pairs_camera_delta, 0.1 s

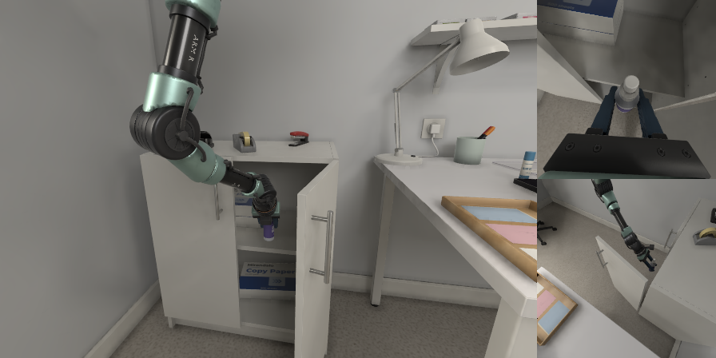R 2 153 844, 7 52 85, 100 0 -9, 34. Camera 956, -1 -96 -27

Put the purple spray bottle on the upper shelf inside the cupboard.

position x=+0 y=+18 z=+5 rotation rx=+0.0 ry=+0.1 rz=+0.0 grip=-34
